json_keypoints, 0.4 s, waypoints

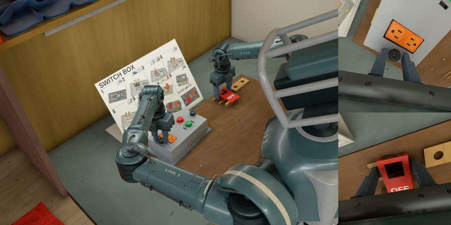R 591 -338 36, 0 0 -100, -8 -100 0, 65. L 542 74 93, 0 0 -100, -92 -38 0, 30. Base. Camera -182 577 957, 61 -47 -64, -68 -72 -12
{"right": {"points": [591.3, -337.4, 156.1, 594.5, -295.5, 36.0, 587.5, -379.7, 36.2]}, "left": {"points": [542.8, 73.9, 213.1, 519.3, 64.5, 93.2, 565.2, 83.5, 93.0]}, "base": [0.0, 0.0, 0.000]}

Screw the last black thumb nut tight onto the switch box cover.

{"right": {"points": [591.4, -337.4, 155.9, 594.5, -295.5, 35.8, 587.5, -379.8, 35.9]}, "left": {"points": [542.6, 73.8, 212.6, 526.4, 82.7, 92.7, 558.8, 65.7, 92.6]}, "base": [-0.1, 0.1, 0.000]}
